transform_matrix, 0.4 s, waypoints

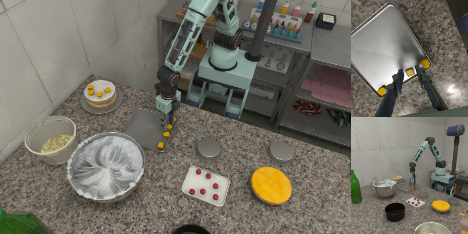R 437 -132 906, -1 0 -100, -96 28 1, 37. Base. Camera 1096 137 1784, -61 -22 -76, -37 93 3
matrix: -0.284 -0.959 -0.005 0.437 -0.959 0.284 0.001 -0.132 0.001 0.006 -1.000 0.906; gripper: 0.037
base: 0.000 0.000 0.000

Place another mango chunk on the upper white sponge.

matrix: -0.283 -0.959 -0.002 0.437 -0.959 0.283 0.000 -0.132 0.000 0.002 -1.000 0.900
